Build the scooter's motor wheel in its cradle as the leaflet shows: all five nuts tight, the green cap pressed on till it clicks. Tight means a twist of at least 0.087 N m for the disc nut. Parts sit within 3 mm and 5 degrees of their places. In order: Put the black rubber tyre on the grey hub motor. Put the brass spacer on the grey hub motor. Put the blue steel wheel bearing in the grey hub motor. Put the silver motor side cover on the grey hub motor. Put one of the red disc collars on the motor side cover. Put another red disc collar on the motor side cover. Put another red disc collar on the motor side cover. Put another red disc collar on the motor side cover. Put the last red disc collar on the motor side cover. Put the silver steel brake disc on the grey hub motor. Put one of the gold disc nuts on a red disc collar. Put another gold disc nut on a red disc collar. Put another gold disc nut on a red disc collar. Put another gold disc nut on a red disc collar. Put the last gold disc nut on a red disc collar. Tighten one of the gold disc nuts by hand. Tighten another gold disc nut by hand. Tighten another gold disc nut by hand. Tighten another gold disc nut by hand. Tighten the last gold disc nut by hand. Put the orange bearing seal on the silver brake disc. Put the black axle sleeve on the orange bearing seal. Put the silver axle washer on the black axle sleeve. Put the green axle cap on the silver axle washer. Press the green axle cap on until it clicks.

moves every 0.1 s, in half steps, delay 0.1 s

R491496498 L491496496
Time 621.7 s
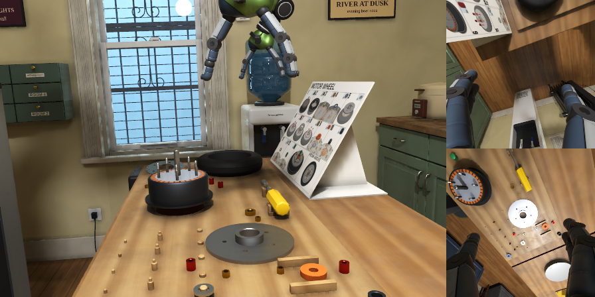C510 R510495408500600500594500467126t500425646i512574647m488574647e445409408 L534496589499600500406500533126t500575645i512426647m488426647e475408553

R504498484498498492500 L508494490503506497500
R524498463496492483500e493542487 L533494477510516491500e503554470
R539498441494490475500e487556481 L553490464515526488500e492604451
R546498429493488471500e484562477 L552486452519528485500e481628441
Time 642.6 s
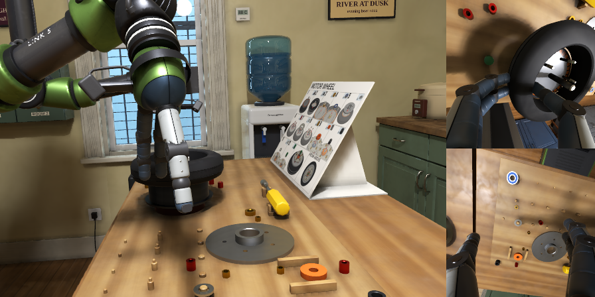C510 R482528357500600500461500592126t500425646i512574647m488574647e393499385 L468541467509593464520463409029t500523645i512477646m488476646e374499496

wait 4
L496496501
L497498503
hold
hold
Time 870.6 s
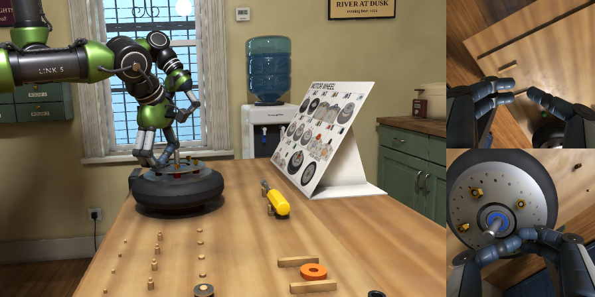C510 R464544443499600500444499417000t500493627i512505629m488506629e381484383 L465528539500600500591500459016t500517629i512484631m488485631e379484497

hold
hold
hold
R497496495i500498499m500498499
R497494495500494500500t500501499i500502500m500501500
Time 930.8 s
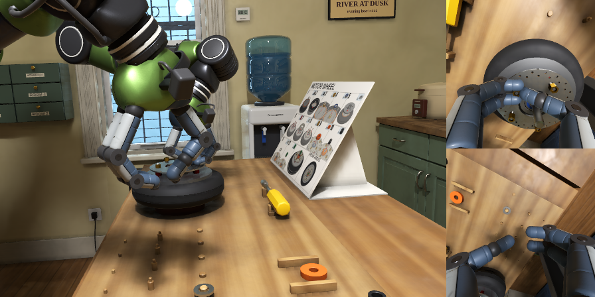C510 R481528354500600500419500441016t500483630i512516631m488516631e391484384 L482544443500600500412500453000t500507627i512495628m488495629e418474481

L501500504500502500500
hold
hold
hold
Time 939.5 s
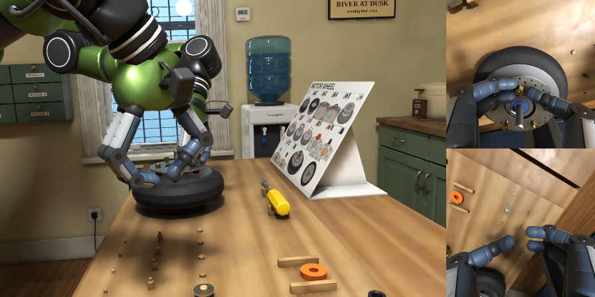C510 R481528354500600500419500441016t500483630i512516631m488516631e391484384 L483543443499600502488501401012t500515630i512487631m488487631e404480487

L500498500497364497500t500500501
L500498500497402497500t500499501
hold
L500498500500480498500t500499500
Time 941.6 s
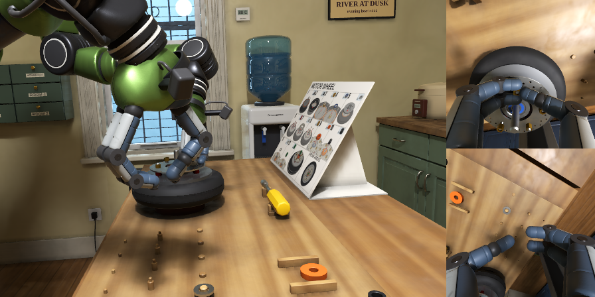C510 R481528353500600500419500441016t500483630i512516631m488516631e391484384 L483544443501600501457502410000t500507627i512493629m488495628e410478485

L495500505499620504500
L497500505499578504500
hold
hold
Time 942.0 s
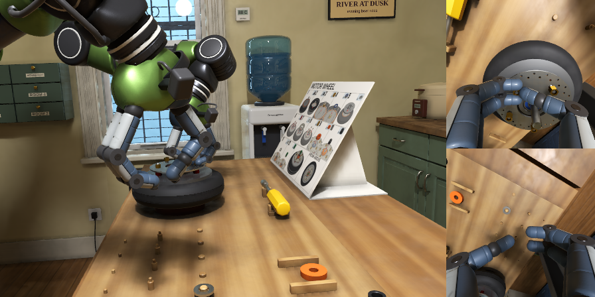C510 R481528353500600500419500441016t500483630i512516631m488516631e391484384 L482544443500600500413500451000t500506627i512494629m488496628e417474481

hold
hold
L501496504t500495498
L501494504500494500500t500498499i500501499m500499500
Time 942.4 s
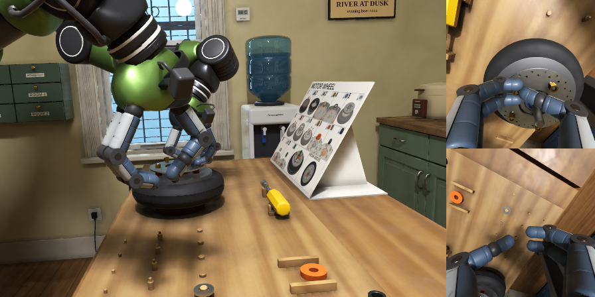C510 R481528353500600500419500441016t500483630i512516631m488516631e391484384 L482544443500600500411500454000t500506627i512494629m488496628e418474481

L502492501500456500500t500503501i500497500m500495501
L502494501500412498500t500507502i500494501m500493502
L502494501500378498500t500507502i500494501m500493502
L500496500500362498500t500505501i500495501m500494501
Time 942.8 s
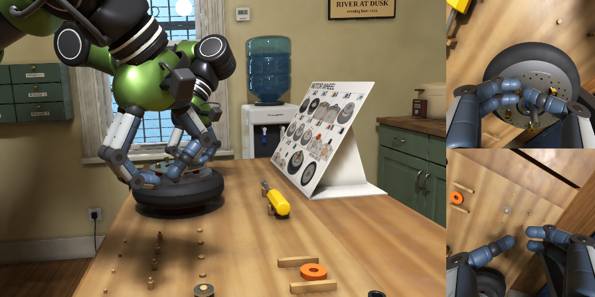C510 R481528354500600500419500441016t500483630i512516631m488516631e391484384 L483543443500600501434501425006t500512629i512489630m488489630e413476484

L500498500498358499500t500503501i500498501m500497501
L500498500498358499500m500499500
L500498500498358499500m500501500
L500498500498366499500
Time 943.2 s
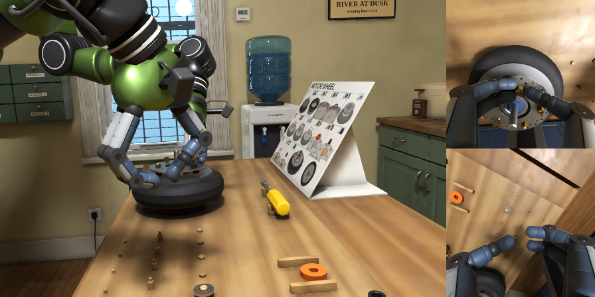C510 R481528354500600500419500441016t500483630i512516631m488516631e391484384 L483543443499600501508501400010t500514630i512487631m488487631e401481488

L500498500497402497500
hold
L500498500499478496500t500499500
hold
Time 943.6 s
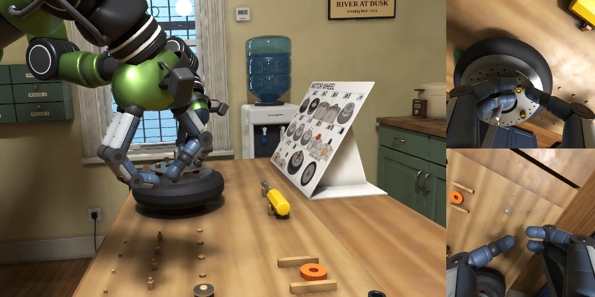C510 R481528354500600500419500441016t500483630i512516631m488516631e391484384 L483543443500600500549500413010t500515630i512487631m488487630e394483489

hold
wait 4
L497498503
hold
hold
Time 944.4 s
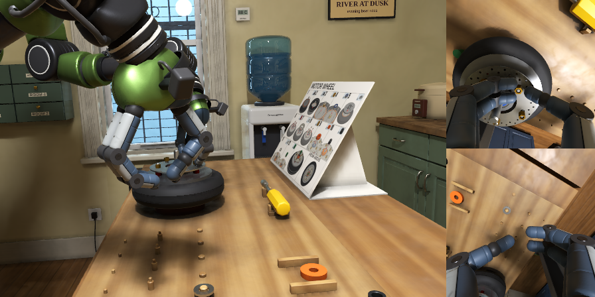C510 R481528354500600500419500441016t500483630i512516631m488516631e391484384 L483543443500600500550500413009t500514630i512487631m488487630e394483490

hold
L499500502t500496500i500505500m500504500
L500502500t500495500m500505500
Lt500495500i500506500m500505500
L498502500t500501500i500506500m500505500
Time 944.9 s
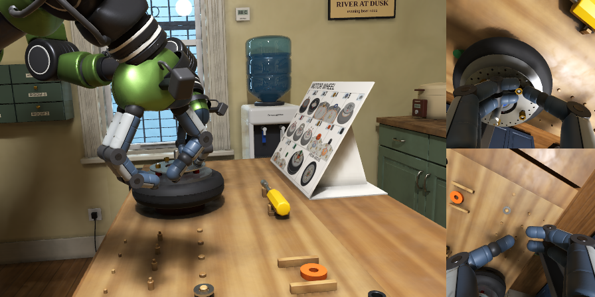C510 R481528354500600500419500441016t500483630i512516631m488516631e391484384 L484543443500600500550500413002t500510630i512491631m488491631e394483489

L497504503t500499499i500501499m500501500
L497506503500508502500t500496497i500502497m500502498
L496504501500544502500t500493496i500504497m500503497
L494504501502588501500t500492496i500504497m500504497
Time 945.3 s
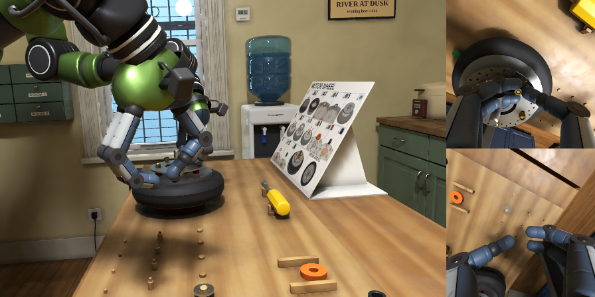C510 R481528354500600500419500441016t500483630i512516631m488516631e391484384 L484544443500600500544500410000t500509628i512493630m488493630e395482489

L495502503500622500500i500504498
L495502503498638500500i500504498
L495500503499644502500
L495500505499644502500
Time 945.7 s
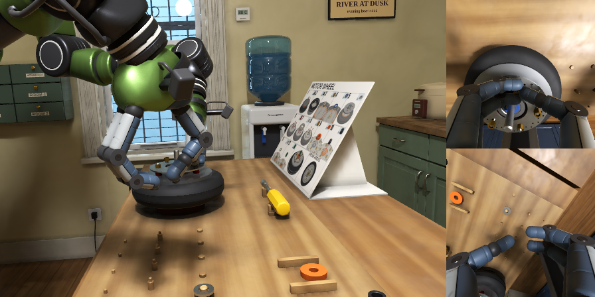C510 R481528353500600500419500441016t500483630i512516631m488516631e391484383 L483544443501600501476501403000t500507627i512494629m488495628e405480487

L496500507499644502500
L496500507499636502500
L497500505499600504500
hold
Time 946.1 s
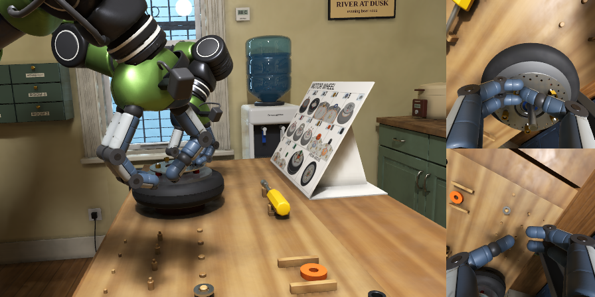C510 R481528353500600500419500441016t500483630i512516631m488516631e391484384 L482544443501600501416501445000t500507627i512495629m488495628e416475482

hold
hold
L501500504500502500500
hold
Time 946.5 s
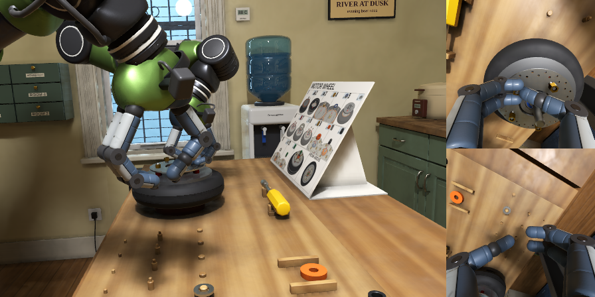C510 R481528354500600500419500441016t500483630i512516631m488516631e391484384 L482544443500600501412500453000t500506627i512495629m488495628e418474481

hold
L501496504t500497498i500502499m500501500
L501492504500494500500t500501500i500498500m500498501
L501492504500456500500t500505502i500494501m500494502
L502494501500412498500t500506502i500493501m500493502
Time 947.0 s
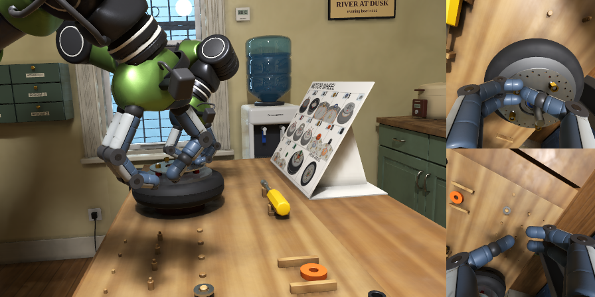C510 R481528353500600500419500441016t500483630i512516631m488516631e391484384 L482543443500600501414500449000t500509628i512493630m488493629e417474481

L502496500500378498500t500505501i500493501m500493501
L498496500498364499500t500504501i500496501
L498498500498358499500i500499500m500499500
L498498500498358499500t500501500
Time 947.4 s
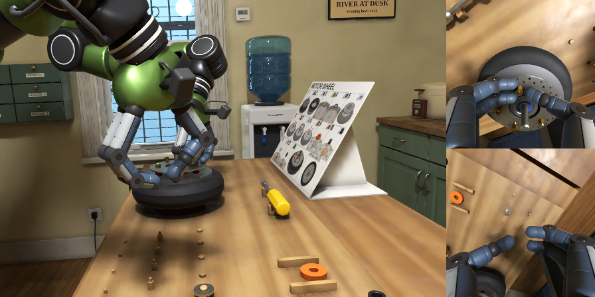C510 R481528354500600500419500441016t500483630i512516631m488516631e391484384 L483543443500600501468501405011t500515630i512487631m488487630e407479486

L500498500498358499500t500499500
L502498500498364499500
L502498500497402497500
hold
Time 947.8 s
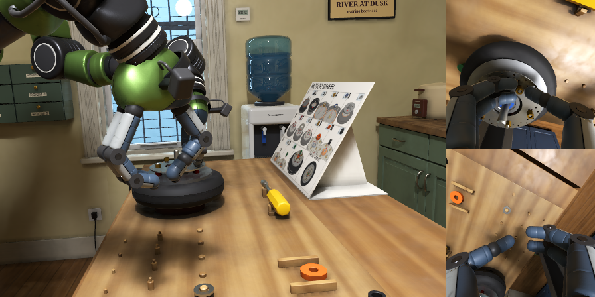C510 R481528354500600500419500441016t500483630i512516631m488516631e391484384 L484543443499600501541501409009t500514630i512487630m488487630e396482489

L498498500499480496500
hold
hold
hold
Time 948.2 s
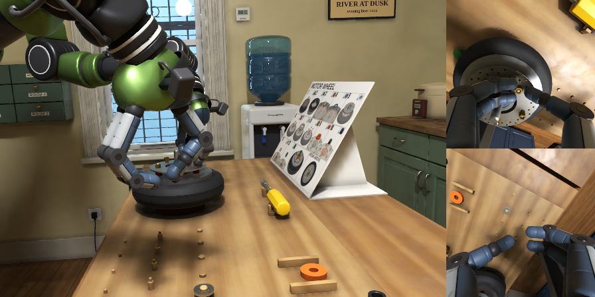C510 R481528354500600500419500441016t500483630i512516631m488516631e391484384 L484543443500600500549500413009t500514630i512487630m488487630e394483490

L498500500t500495500i500505500m500505500
L498502500
Lt500495500i500505500m500505500
L498504500t500500499i500502500m500505500
Lt500498498i500501499m500501499
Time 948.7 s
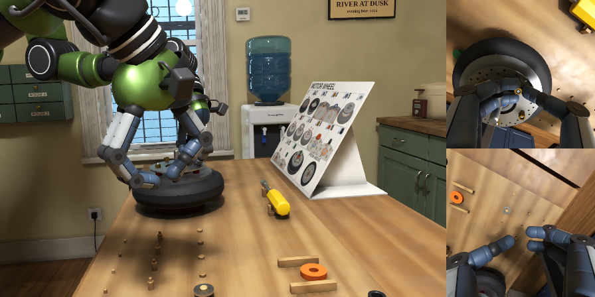C510 R481528354500600500419500441016t500483630i512516631m488516631e391484384 L484543443500600500549500413001t500510630i512491631m488492631e394483489

L497504503500506502500t500495497i500503498m500502498
L496504501500544502500t500493496i500505497m500503497
L494504501502588501500t500493496
L495502503500622500500
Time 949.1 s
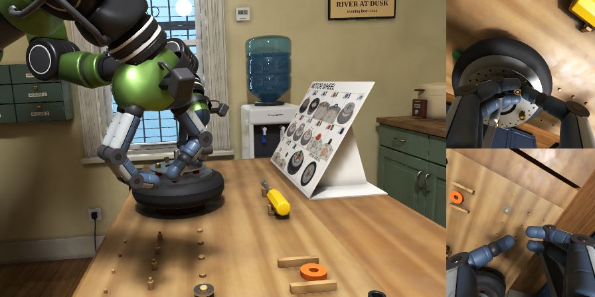C510 R481528353500600500419500441016t500483630i512516631m488516631e391484384 L484544443500600501539501408000t500508628i512493629m488495629e397482489

L493502504500638500500t500494497i500503499m500502499
L493500506498642500500
L496500507499644502500
L496500507499644502500
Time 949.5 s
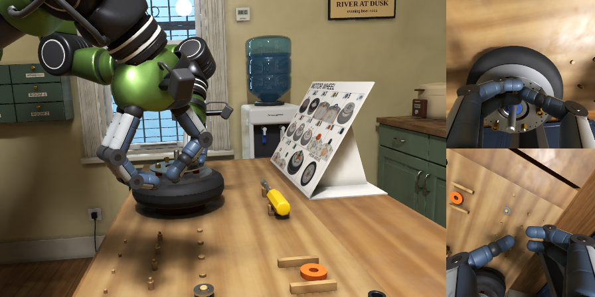C510 R481528353500600500419500441016t500483630i512516631m488516631e391484384 L483544442501600502466502406000t500506627i512495629m488496628e408478485

L498500507499638504500
L498498507499600504500
L499498504499556504500
hold
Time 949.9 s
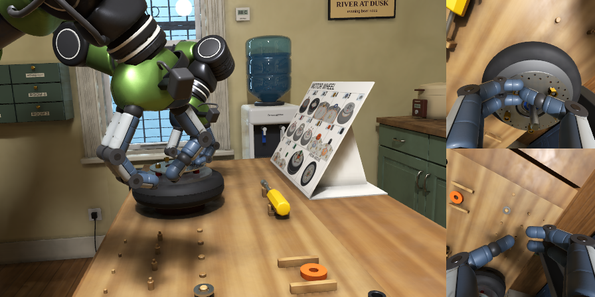C510 R481528353500600500419500441016t500483630i512516631m488516631e391484384 L482544443501600501414501449000t500506627i512495629m488496628e417474481

hold
hold
hold
L503496503t500496498m500501500
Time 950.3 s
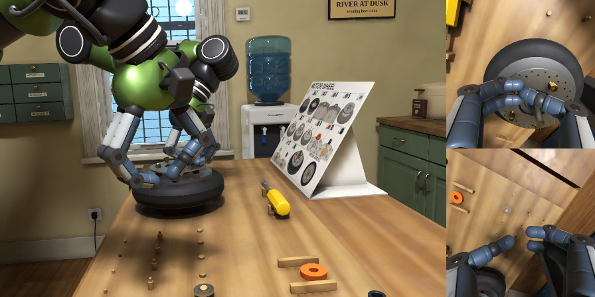C510 R481528354500600500419500441016t500483630i512516631m488516631e391484384 L482544443500600501412500453000t500506627i512495629m488496628e418474481

L503492503500494500500t500501500i500498500m500497501
L503492503500456498500t500506502i500494501m500493502
L504494501500412498500t500507502i500493502m500492502
L502494501500378498500t500506502i500493502m500492502
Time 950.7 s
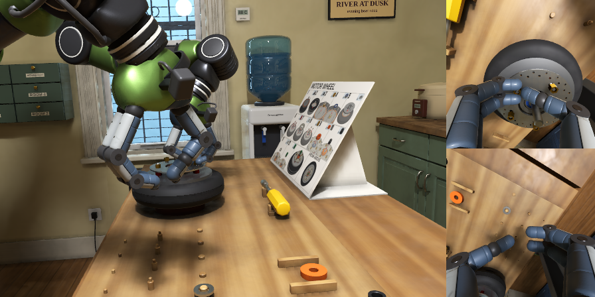C510 R481528353500600500419500441016t500483630i512516631m488516631e391484384 L483543443500600501422501437003t500511629i512490630m488491630e415475482

L500496500498364500500t500504501m500494501
L498498500498358499500t500502500i500499500m500498500
L498498500498358499500t500499500
L500498500500358498500t500499500m500501500
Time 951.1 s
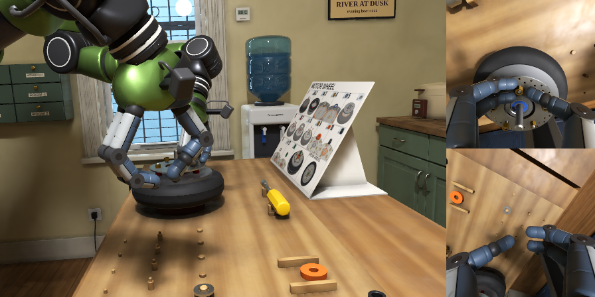C510 R481528354500600500419500441016t500483630i512516631m488516631e391484384 L483543443499600501488501401011t500514629i512487631m488486630e404480487

L502498500500364498500
L502498500497402497500m500501500
hold
L498498500499480496500
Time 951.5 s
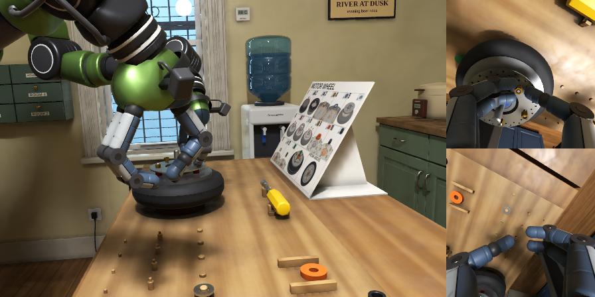C510 R481528354500600500419500441016t500483630i512516631m488516631e391484384 L484543443499600500547501412009t500514630i512487631m488487630e395482489

hold
hold
hold
hold
Lt500495500i500505500m500505500
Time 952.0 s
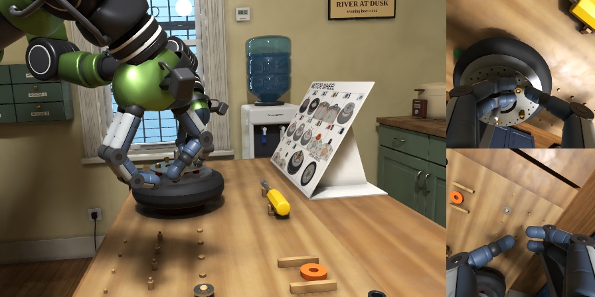C510 R481528354500600500419500441016t500483630i512516631m488516631e391484384 L484543443500600500549500413009t500514630i512487631m488487630e394483489

L499502502
Lt500495500i500505500m500505500
L499504502t500499500i500502500m500505500
Lt500498498i500501499m500501499
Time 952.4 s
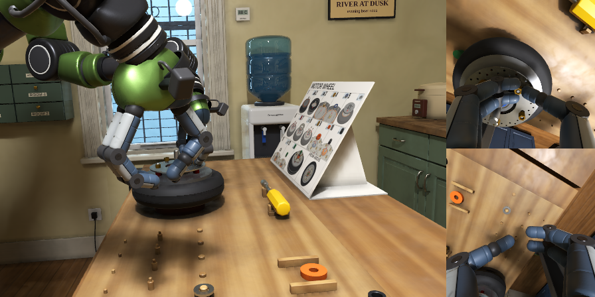C510 R481528354500600500419500441016t500483630i512516631m488516631e391484384 L484543443500600500549500413000t500509630i512491631m488493631e394482489

L496504501500506500500t500496497i500503498m500501498
L494504501500544500500t500493496i500505497m500503498
L494504501500588502500m500503498
L495502503500622502500m500503498
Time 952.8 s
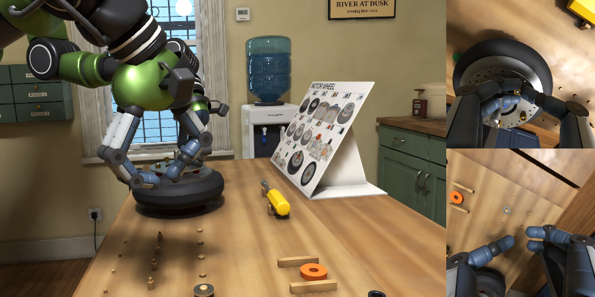C510 R481528353500600500419500441016t500483630i512516631m488516631e391484384 L484544443500600501532501405000t500508628i512493630m488494629e397482489

L495502503499638502500t500495497
L493502504498642500500
L493500506499644502500
L496500507499644502500
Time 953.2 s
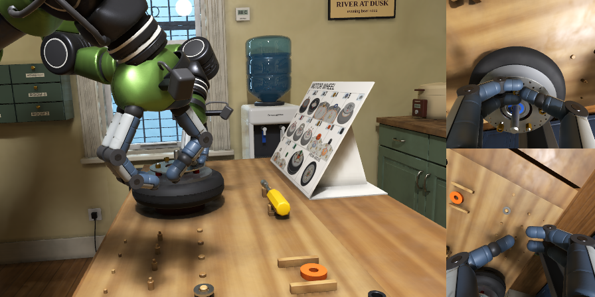C510 R481528353500600500419500441016t500483630i512516631m488516631e391484384 L483544443501600501457502410000t500507627i512495629m488495628e408478485

L496500507499638504500
L497498505499600504500
hold
L499498504499522502500
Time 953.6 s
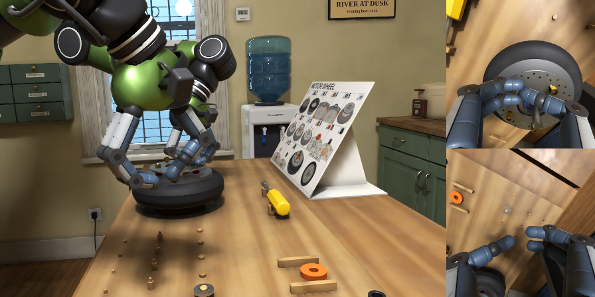C510 R481528353500600500419500441016t500483630i512516631m488516631e391484384 L482544443500600501413500451000t500507627i512495629m488495628e417474481

hold
hold
hold
L501496504
L501492504500492500500t500501500i500498500m500498500
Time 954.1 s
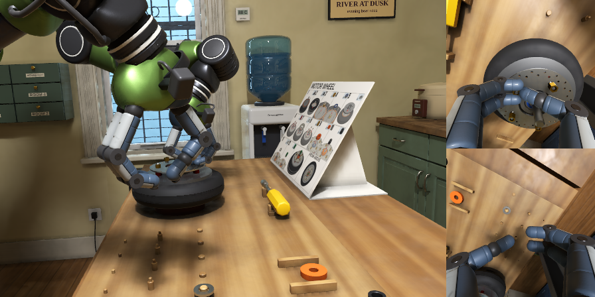C510 R481528353500600500419500441016t500483630i512516631m488516631e391484384 L482544443500600500411500454000t500507627i512495629m488495628e418474481

L503492503500456498500t500505502i500494502m500494502
L502494501500412498500t500506502i500493502m500493502
L502496501500378498500t500506502i500493502m500494502
L500496500500362500500i500496501
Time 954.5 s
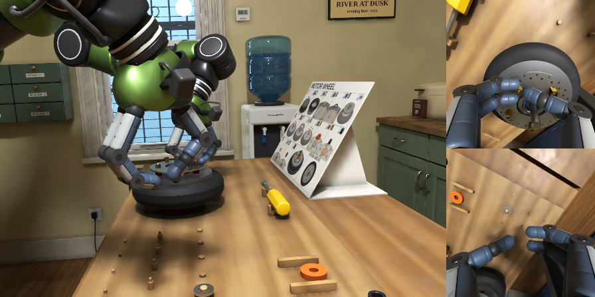C510 R481528354500600500419500441016t500483630i512516631m488516631e391484384 L483543443500600501434501425007t500513629i512489631m488488630e413476484

L500496500500358500500t500502500i500499500m500499500
L500498500498358499500
L500498500497358497500t500499500
L500498500497364497500
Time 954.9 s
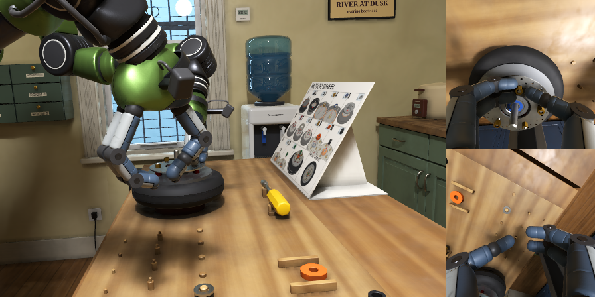C510 R481528354500600500419500441016t500483630i512516631m488516631e391484384 L483543443499600502508502400010t500514629i512487631m488487630e401481488

L500496500497402497500
L500496498497444497500
L500498500
hold
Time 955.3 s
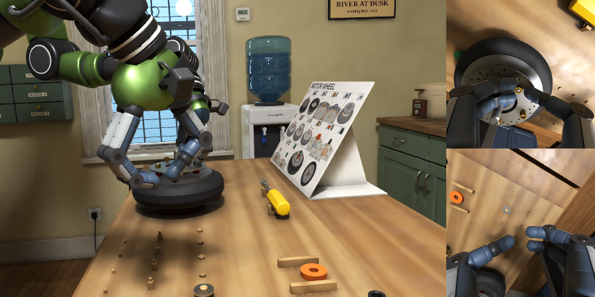C510 R481528354500600500419500441016t500483630i512516631m488516631e391484384 L484543443500600500549500413009t500513630i512487631m488487630e394482489

hold
hold
Lt500495500i500505500m500505500
L498500500
L498502500t500495500i500505500m500505500
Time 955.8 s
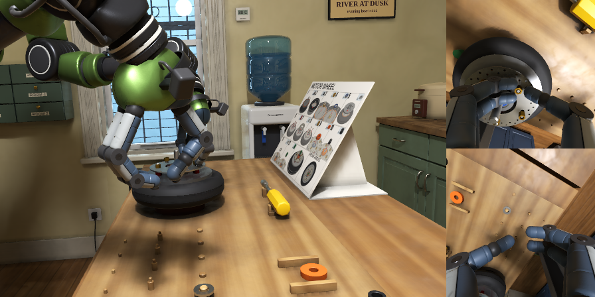C510 R481528354500600500419500441016t500483630i512516631m488516631e391484384 L484543443500600500550500413004t500511630i512489631m488490631e394483489

L499504502t500500499i500505500m500505500
Lt500498498i500501499m500501499
L497504503500508500500t500496497i500502498m500502498
L496504501502544500500t500493496i500503497m500503497
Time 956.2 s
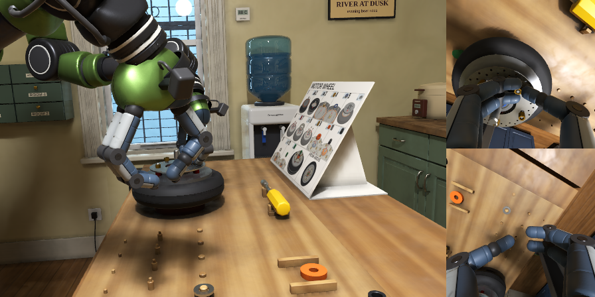C510 R481528354500600500419500441016t500483630i512516631m488516631e391484384 L484543443500600500549500413000t500509629i512493630m488493630e394482489

L496504501502588501500t500493496i500504497m500504497
L495502503500622502500m500504498
L495500503499638502500m500503499
L495500503498642500500
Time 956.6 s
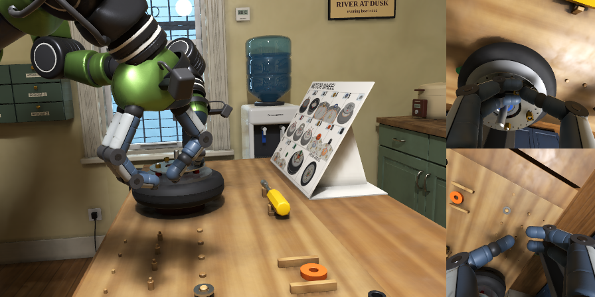C510 R481528353500600500419500441016t500483630i512516631m488516631e391484383 L483544443500600502505502400000t500507627i512494629m488494628e402480487

L495500505498644500500i500503499
L495500505499644502500
L496500507499638504500
L497498505499600504500
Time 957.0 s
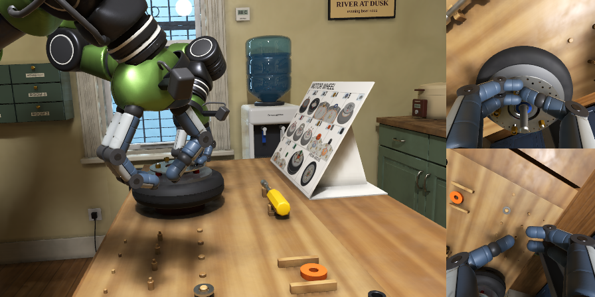C510 R481528353500600500419500441016t500483630i512516631m488516631e391484384 L483544443501600501425502433000t500507627i512495629m488495629e414476483

hold
hold
hold
hold
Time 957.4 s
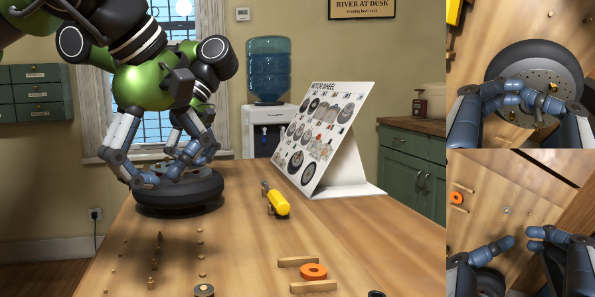C510 R481528353500600500419500441016t500483630i512516631m488516631e391484384 L482544443500600500412500453000t500507627i512495629m488495629e418474481

hold
L501496504t500496498i500501499m500501499
L501492504500494500500t500501500i500498500m500498500
L503492503500456500500t500505502i500494502m500494502
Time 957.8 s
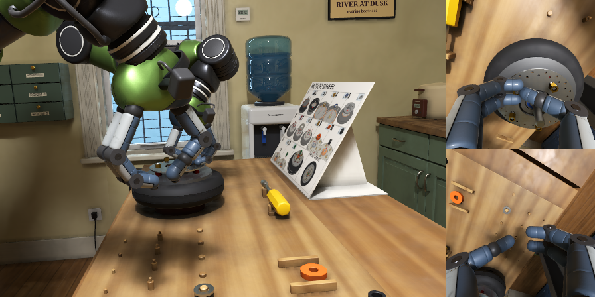C510 R481528353500600500419500441016t500483630i512516631m488516631e391484384 L482544443500600501412500453000t500507628i512494629m488494629e418474481

L502494501500414498500t500506502i500493502m500494502
L500496500500378498500t500505501i500494501m500494501
L498496500500364498500t500504501m500497501
L498496500498358499500t500502501i500499500m500499500
